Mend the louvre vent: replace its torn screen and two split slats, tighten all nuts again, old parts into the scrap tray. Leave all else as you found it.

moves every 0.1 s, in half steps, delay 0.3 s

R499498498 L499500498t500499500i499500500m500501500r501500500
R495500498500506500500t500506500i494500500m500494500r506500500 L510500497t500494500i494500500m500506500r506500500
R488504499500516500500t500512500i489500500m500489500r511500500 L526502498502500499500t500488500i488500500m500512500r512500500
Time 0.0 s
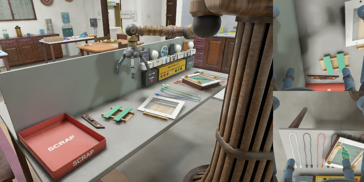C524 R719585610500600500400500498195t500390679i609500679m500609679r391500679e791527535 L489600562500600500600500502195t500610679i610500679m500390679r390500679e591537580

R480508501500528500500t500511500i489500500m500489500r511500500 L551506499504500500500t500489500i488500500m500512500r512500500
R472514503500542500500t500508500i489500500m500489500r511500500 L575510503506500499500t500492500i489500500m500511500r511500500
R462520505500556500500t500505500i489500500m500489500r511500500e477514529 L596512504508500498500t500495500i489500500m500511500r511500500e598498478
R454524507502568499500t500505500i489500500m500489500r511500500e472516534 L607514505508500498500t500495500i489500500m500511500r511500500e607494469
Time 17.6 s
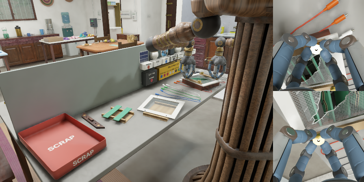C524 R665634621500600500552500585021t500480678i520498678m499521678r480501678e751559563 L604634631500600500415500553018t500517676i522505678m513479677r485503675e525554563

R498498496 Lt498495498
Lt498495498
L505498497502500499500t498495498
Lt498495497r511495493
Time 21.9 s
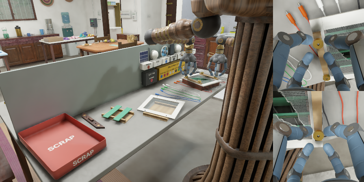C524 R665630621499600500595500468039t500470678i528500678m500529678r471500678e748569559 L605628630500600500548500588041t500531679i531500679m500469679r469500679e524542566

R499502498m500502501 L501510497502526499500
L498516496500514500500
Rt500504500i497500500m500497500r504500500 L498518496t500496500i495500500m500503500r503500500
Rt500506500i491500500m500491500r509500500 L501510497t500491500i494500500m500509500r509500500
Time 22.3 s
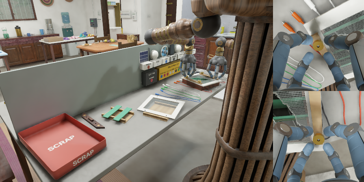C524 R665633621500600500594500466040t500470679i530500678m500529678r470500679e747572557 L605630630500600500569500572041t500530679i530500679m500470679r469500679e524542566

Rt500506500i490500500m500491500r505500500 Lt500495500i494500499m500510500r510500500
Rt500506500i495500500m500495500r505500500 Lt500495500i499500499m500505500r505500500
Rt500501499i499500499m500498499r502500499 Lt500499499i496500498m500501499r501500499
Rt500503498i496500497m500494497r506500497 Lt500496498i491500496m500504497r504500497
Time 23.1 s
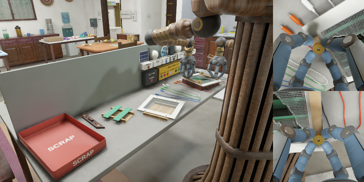C524 R665634621500600500594500466025t500478678i522500678m501522679r479500678e747572557 L605634630500600500572500570023t500521678i528500680m500479678r478500678e524543566

R499496498500428500500i495499498m500497499e505470515 L501498497500426500500i489497495e505514497
R499498498500416500500t500503499i494499497m500496499r505501498 L501498497500412500500i490496495
R500498500500408500500i494498497e504464516 L501496497500404500500i491496496e505520497
R501498497500406500500m501496498 L499498498502402499500i496501499m498505498
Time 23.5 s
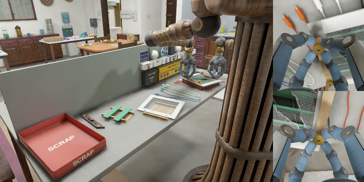C524 R665634621500600500600500499023t500478677i522501678m500521677r480500677e749569559 L605634630500600500544500590022t500520677i526502680m500479678r479499677e524545565

R501498497500406500500r505500497e503466514 L499496498500402500500r504501498
R499498498500406500500 L501496497500402500500t500497499
R499498498500406500500e500470513 L502498499500402500500i497500498r505501498e510520497
R501496497498406501500 L499498498500402500500
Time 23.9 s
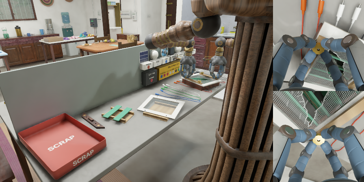C524 R665634621501600500578500563022t500479678i521500678m501521678r480500677e750561562 L605634630500600500474500597022t500521677i521500677m501479677r479500677e524549564

R499498498498406501500e499472512 L499498498500404500500
R499496498500406500500 L499498498501404502500m498505497
R500496496500406500500e499472512 L501498497501402502500e514526497
R501498497500406500500m501497499 L501498497500402500500
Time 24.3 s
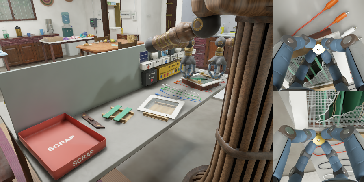C524 R665634621500600500517500599022t500479678i521500677m501521677r480500677e752554564 L605633630500600500416500554022t500521678i521500677m500480677r479500677e525554562

R499498498500406500500e496478509 L499498498500402500500
R499496498500406500500 L499496498500402500500
R499498498500406500500i494498497e494476510 L499498498500402500500i497501499e515526495
R501496497500406500500r505501498 L501498497500402500500
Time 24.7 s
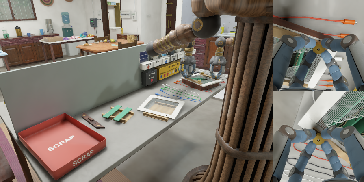C524 R665634621500600500448500586022t500479678i521500677m501521677r480500677e752548566 L605633630500600500401500483022t500521678i521500677m500480677r479500677e526561561

R501496497500406500500e494478510 L499498498500404500500
R501498497500406500500 L501498497500404500500
R499498498500406500500e493482508 L501498497500402500500t500496498e519530493
R501498497500406500500r505500497 L501498497500402500500
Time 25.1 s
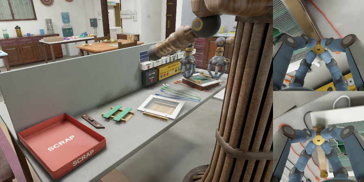C524 R665633621500600500405500531022t500479678i521499677m501521678r480500677e752543567 L605633630500600500439500421022t500521678i521501677m500480677r479500677e528567558

R501498497500404500500i494499497e493482508 L501498497501402502500
R501498497500404500500 L501498497501402502500
R501496497500406500500 L501498497500404500500e524528490
R502496499500406500500 L501498497500404500500
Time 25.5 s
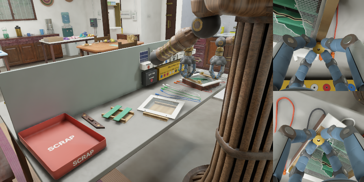C524 R665633621500600500408500461022t500479678i521499677m501521678r480500677e752539568 L605633630500600499508499400021t500521678i521501677m499480677r479500678e532575556

R502498499502406499500r505500498e492486506 L501498497501402502500e527528491
R501498497503406501500r505499498 L501498497501402502500
R499496498500406500500e494488505 L501498497500402500500e529528490
R500496500500406500500t500503498 L499498498500402500500
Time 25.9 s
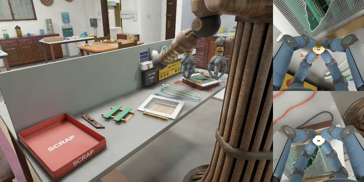C524 R665633621500600500457500410022t500479678i521499677m501521678r480500677e751535569 L605633630500600499573499432021t500521678i521501677m499480677r479500678e536582553

R500498500500406500500e492486506 L499498498501404502500
R501498497500410500500 L501498497501408502500
R499496498500416500500 L501498497503414501500e528520493
R499498498500430500500 L499498498501426502500m500504499r506500497
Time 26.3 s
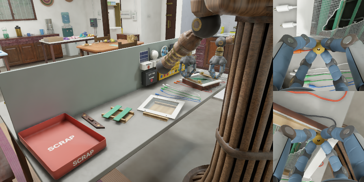C524 R665633621500600500526500403022t500479677i521499677m501521678r480500677e751532570 L605633630501600499600499500021t500521678i521501677m499480677r479500678e542589550

R499498498500446500500 L499498498500444500500
R499498498500466500500m501498499 L501498497500464500500
R499498498500484500500i494500497e496498502
Rt500502499i495500498m501499499r504500498 L499498498t499497498i499500499m499503498r504501497
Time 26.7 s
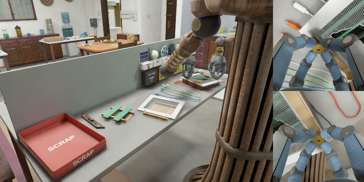C524 R665633621500600500575500434022t500479677i521499677m501521678r480500677e750530571 L605633630500600500582500557022t500521678i521501677m500480677r480500677e548594547

Rt500501500i497499499r503500499 Lt499498499i501500500m499502499r503501498
hold
R501498497501502502500t500501500i498500499m500499500r502500499 Lt500498499m500501499r502500499
Rt500500499i499500499m500499500r500500499 Lt500499500i499500500m500501500r501500500
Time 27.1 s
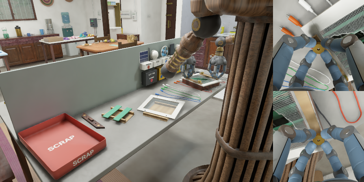C524 R665633621500600499582499443023t500479677i521500677m501521678r480500677e750529571 L605633630500600500576500565022t500521678i522501677m500480677r480500677e550595547

R499498498500502500500t500499499i501500500m500501500r499500500 L499498498500502500500t500501500i500500499m500499500r499500500
Ri502500500m500502500r499500500 Lt500502500i501500500m500498500r498500500
R498498496500514500500t500498500i502500500m500503500r498500500 L499498498500514500500t500502500i502500500m500498500r498500500
R501496497502536499500t500497500i503500500m500503500r497500500 L499498498500536500500t500503500i503500501m500497500r497500500e485486510
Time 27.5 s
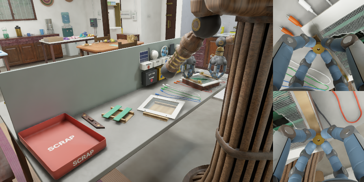C524 R665633621499600500582500442024t500478677i522499678m501521678r479500677e751529571 L605633630500600500576500565023t500522678i522501678m500479678r479500678e550595547

R501496497502558499500i503500500m500504500r496500500e495504503 L499498498502560499500t500504500i504500500m500496500r496500500
R499498498500578500500t500497501i503500501m499504501r496500501 L499496498502580499500i504500501m500495501r496500501
R498498496500590500500t500497501i503501501r496500501 L501496497500592500500t500503501i503499501r496500501e473468518
R501500497500594500500m499502501 L501498497500596500500i502499501
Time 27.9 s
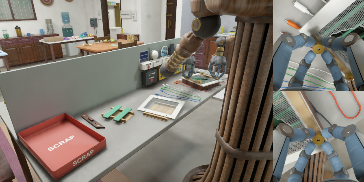C524 R665633621500600500569500428029t500475677i524499678m501524678r477500677e751529571 L605633630500600500587500549029t500525678i524501678m500476678r476500677e549594548

R502498499500594500500t500498501e497514499 L499498498500598500500e473466518
R501498497500594500500i501500500m500501500 L498498496499598498500i501500500
R499498498500592500500i501500500r499500500e496514500 L499498498499596498500m500499500e476464519
R498500496500592500500 L499498498500596500500
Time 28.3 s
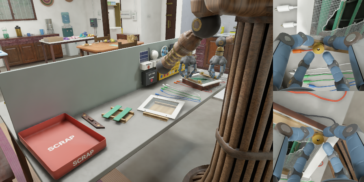C524 R665633621500600500509500400036t500472678i527500679m500528679r472500678e751532570 L605633630500600500598500482036t500528679i528500679m500472678r472500678e542589550

R499498498500594500500e496514500 L499496498500596500500
R501498497500594500500 L499498498499596498500
R500498500500594500500 L499498498500596500500e482462518
R499500498500594500500 L499498498500598500500
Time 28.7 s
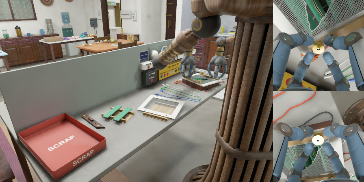C524 R665633621500600500442500418037t500471679i528500679m500528679r472500678e752534569 L605633630500600500560501420037t500528679i528500679m500472678r472500678e536582553

R499498498500594500500e495522498 L499496498500598500500
R498498496500594500500 L499498498499596498500
R501498497500594500500e495518498 L501498497499596498500e490464516
R501498497500594500500 L499498498500596500500
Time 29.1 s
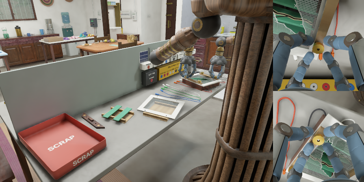C524 R665633621500600500403500477038t500471679i528500679m500528679r471500678e752538568 L605633630500600500491500400037t500528679i528500679m500471678r472500678e531574556

R499498498500592500500 L499496498500596500500
R499500498500592500500e492524497 L501498497500598500500e496468515
R499498498500594500500 L499498498500598500500
R501498497500594500500e496524496 L499498498500596500500
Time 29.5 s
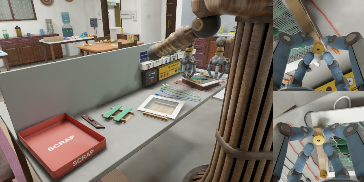C524 R665633621500600500411500546038t500471679i528500679m500528679r471500678e753542567 L605633630500600500427500432037t500528679i528500679m500471678r472500678e528567558

R501500497500594500500 L499498498500596500500
R499498498500594500500e494526496 L501498497500598500500e500468513
R499498498500594500500 L501498497500596500500
R501498497500594500500e493526495 L499498498500596500500
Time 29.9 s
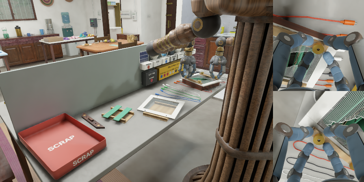C524 R665633621500600500463500593038t500471679i528500679m500528679r471500678e753547566 L605633630500600500400500499037t500528679i528500679m500471678r472500678e526560561

R501500497500594500500 L501498497500598500500
R499498498500592500500e490528494 L499496498500598500500e501474511
R499498498500592500500 L501498497500596500500
R501498497502594499500e489532492 L499498498500596500500
